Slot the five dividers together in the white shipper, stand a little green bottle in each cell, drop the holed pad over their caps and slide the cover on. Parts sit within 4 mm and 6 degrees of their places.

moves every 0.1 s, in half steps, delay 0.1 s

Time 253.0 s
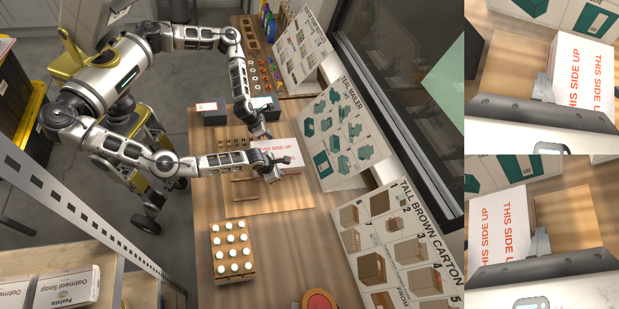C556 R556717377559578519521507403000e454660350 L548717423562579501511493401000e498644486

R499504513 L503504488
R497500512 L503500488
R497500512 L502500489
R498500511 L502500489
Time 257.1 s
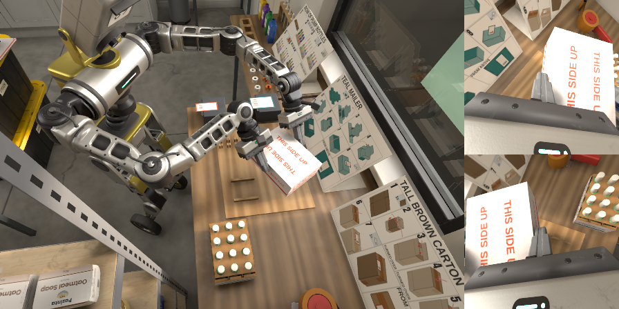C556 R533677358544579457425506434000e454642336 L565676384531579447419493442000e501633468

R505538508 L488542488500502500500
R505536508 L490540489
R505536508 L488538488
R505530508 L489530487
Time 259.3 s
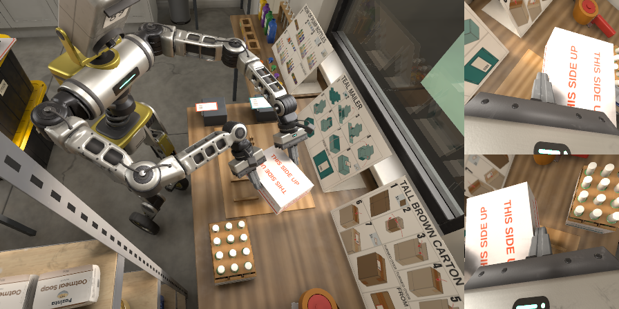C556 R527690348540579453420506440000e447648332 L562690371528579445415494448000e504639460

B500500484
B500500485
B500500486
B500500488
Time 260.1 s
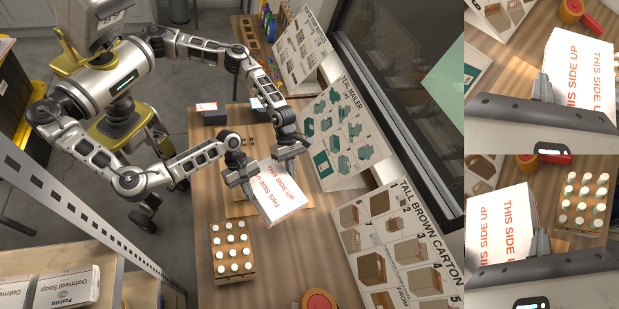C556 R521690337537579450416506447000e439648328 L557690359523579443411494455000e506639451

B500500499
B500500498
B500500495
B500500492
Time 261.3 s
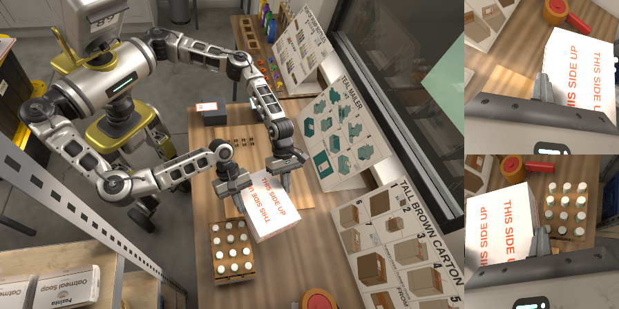C556 R513690326532579447411506455000e431648324 L551690344518579441407494463000e509639441

B500500485
B500500487
B500500488
B500500490
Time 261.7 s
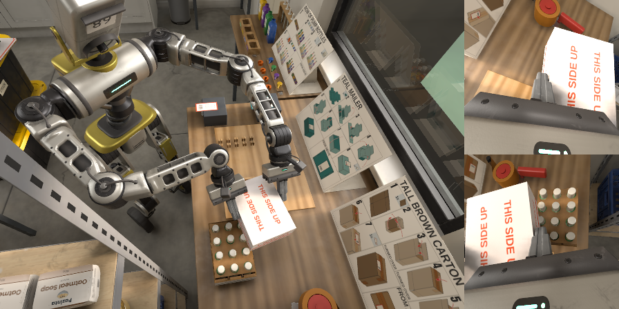C556 R509690321530579446409506459000e426648323 L547690337516579440406494467000e509639436

B500500493
B500500496
B500500498
B500500498
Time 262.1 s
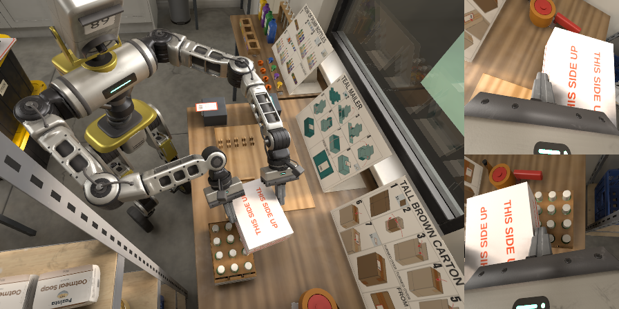C556 R507690319529579445408506460000e424648322 L546690334514579440405494469000e510639433

B500500497
L486500492499502502500 B500500494
B500500491
B500500489
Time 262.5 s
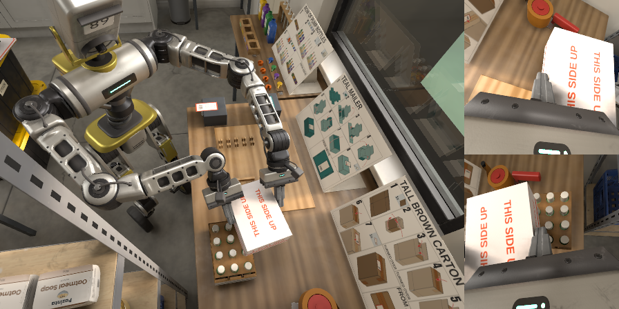C556 R505690318528579445408506462000e423648322 L545690332513579440405494471000e510639432

B500500487
B500500486
B500500485
B500500484
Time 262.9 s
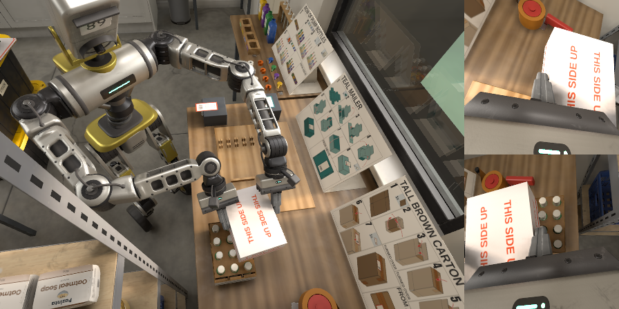C556 R501690313526579444406506465000e419648321 L541690326511579439404494475000e510639428

B500500483
B500500483
B500500484
B500500486
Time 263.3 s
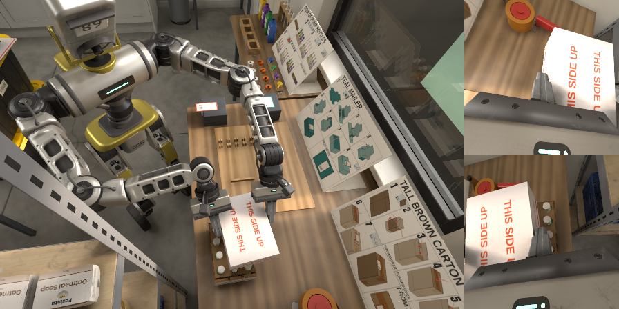C556 R495690308523579443405506470000e414648320 L536690319508579439402494479000e510639422

B500500487
B500500489
B500500491
B500500493
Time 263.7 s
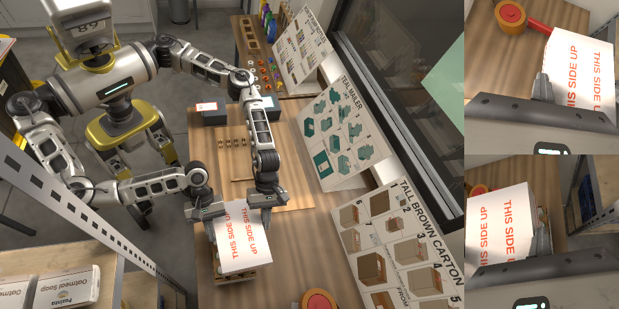C556 R491690304521579442404506474000e410648319 L532690314506579439402494483000e510639417

B500500496
B500500498
B500500496
B500500492
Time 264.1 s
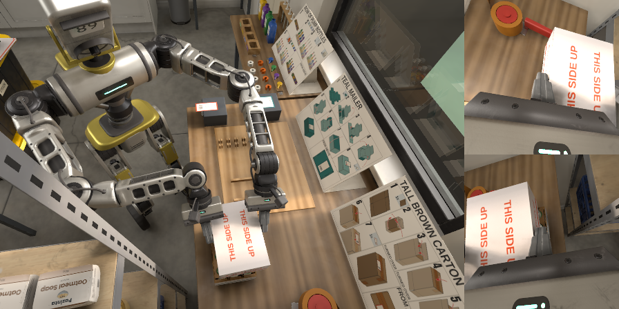C556 R490690303520579442403506475000e408648319 L530690312505579438401494484000e510639415

B500500489
B500500491
hold
hold
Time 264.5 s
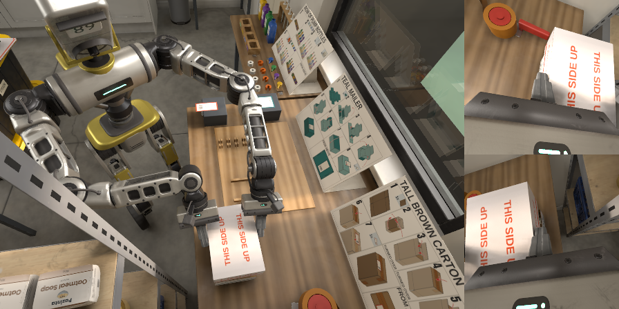C556 R486690300518579441403506478000e406648318 L527690308503579438401494487000e510639412

hold
hold
R506508506498502499500 L483516494498504503500
R503522507496504500500 L481530493494506506500
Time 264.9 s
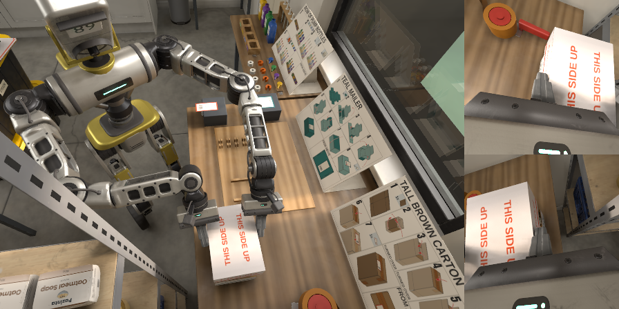C556 R486690301518579441403506478000e406648318 L528690308503579438401494487000e510639412

R504530505496502500500 L482536491
R507532504 L484534492
R507532504 L485534493
R509530505 L484534495
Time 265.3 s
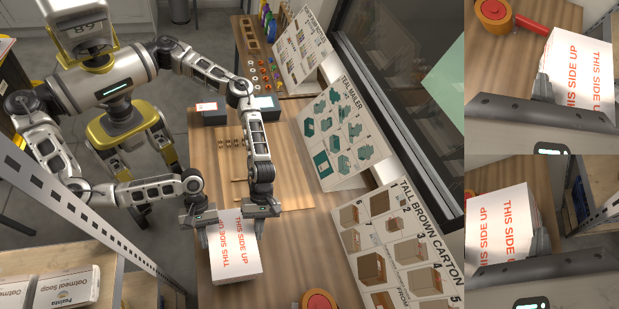C556 R486697301516577439402504480000e406651320 L527697308501577436401492489000e509644412

R510524506 L486528496
R509518505 L486522496
R507516504 L484518492
R507514504 L484516492
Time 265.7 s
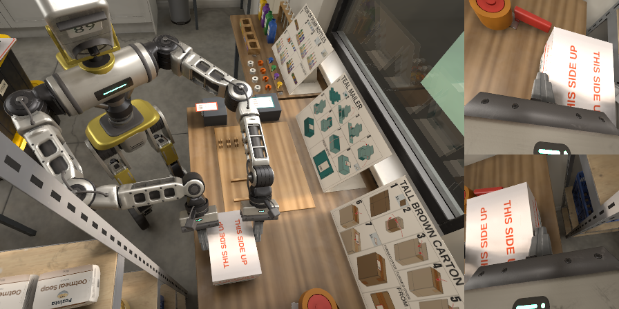C556 R486703301516577439402504479000e406654321 L527703308501577436401492489000e508647412

R509510505 L485514493
R509506505 L486510496
L486506496
hold
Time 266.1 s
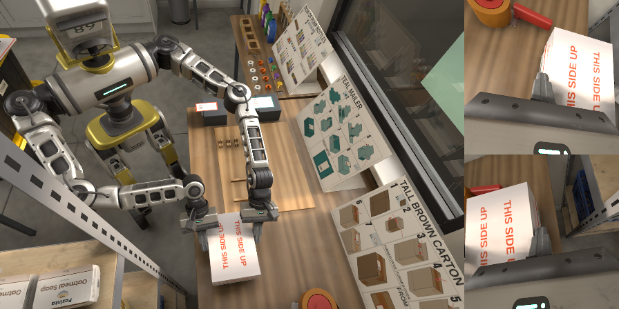C556 R486705301516577439402504479000e406655321 L527705308501577436401492489000e507649411

hold
L485500493
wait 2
R509506505 L486508496
R509514505 L486516496
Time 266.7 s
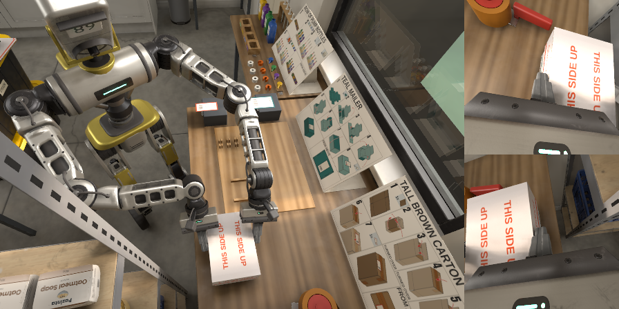C556 R485706301516577439402504479000e406655321 L527706308501577436401492489000e507649411

R509516505 L485520493
R510516503 L485518493
R510512503 L485516493
R509508505 L487514494
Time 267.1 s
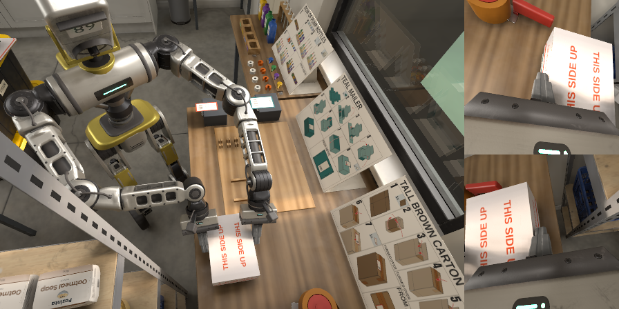C556 R485710301516577439402504480000e406657322 L527710308501577436401492489000e506651410

R509506505 L487510494
R509506505e505496503 L484508495
Re508492502 L484506495
R510498503
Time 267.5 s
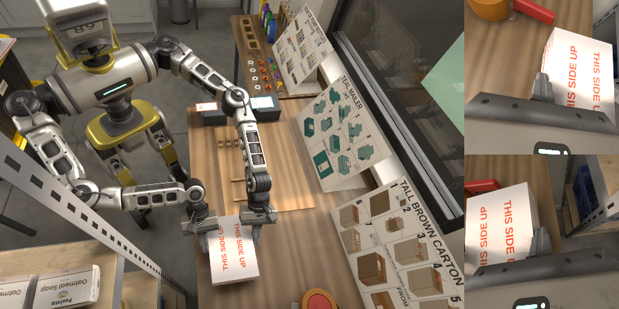C556 R485712301516577439402504479000e406657322 L527712308501577436401492489000e506652410

hold
hold
R496498502 L498504496
R486492501 L508500498
R483462497 L513470501
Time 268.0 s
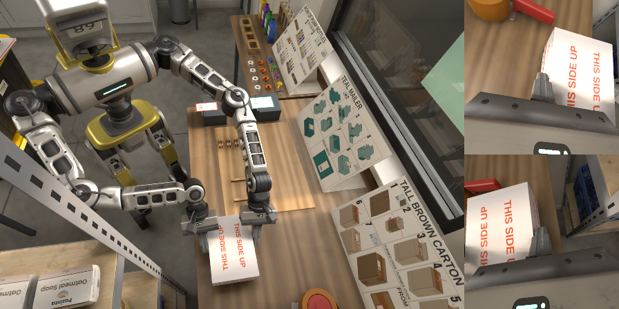C556 R485712301517577439402505479000e406657322 L527712308500577436401491490000e505652410

R487428499500500500511 L510438503500500500510
R476418509 L507420511
R462424517500500500518 L503424523500500500520
R452434525 L498430534
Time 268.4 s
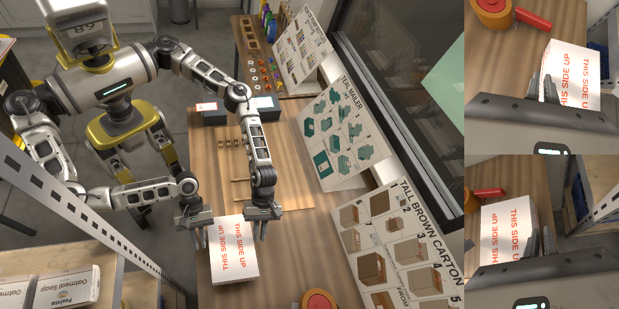C556 R481699302518577439402505479011e402652317 L529701309500577436401491490010e508647412

R446444528501502503510e469468474 L494438541500500500510
R452456525e476460478 L496452537
R463468519500500500500e484456483 L497468524
R477482512500500500500 L499484513
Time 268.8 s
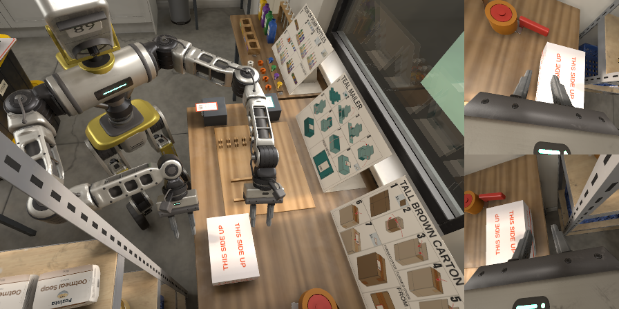C556 R471686307517577439402505479039e395644311 L528687317500577436401491490039e514639422

R489492503 L499492506
R499496502
hold
hold
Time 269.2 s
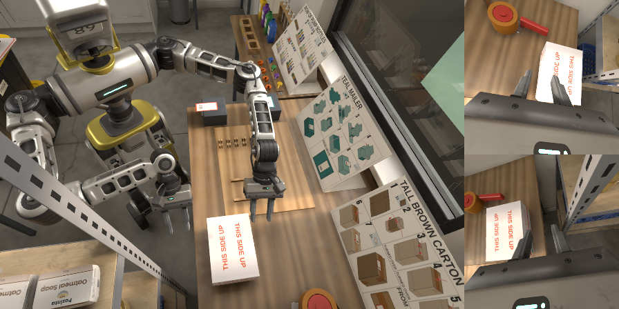C556 R467684309517577439402505479039e394641309 L528685319500577436401491490039e515638425

hold
hold
hold
hold
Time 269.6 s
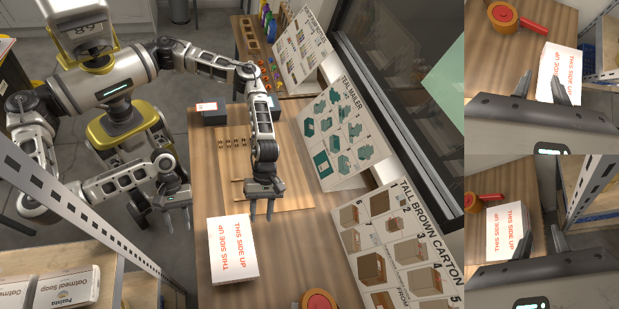C556 R467684309517577439402505479039e394641310 L528685319500577436401491490039e515638424

hold
hold
hold
hold
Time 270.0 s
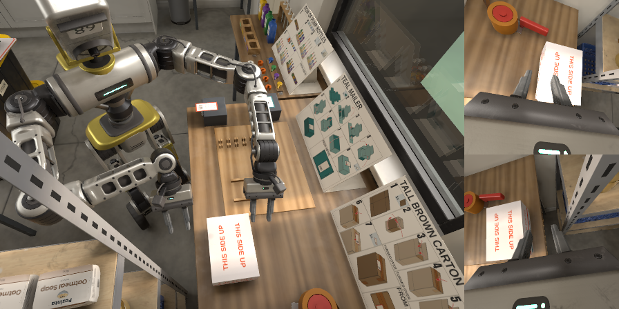C556 R467684309517577439402505479039e394641310 L528685319500577436401491490039e515638424

done
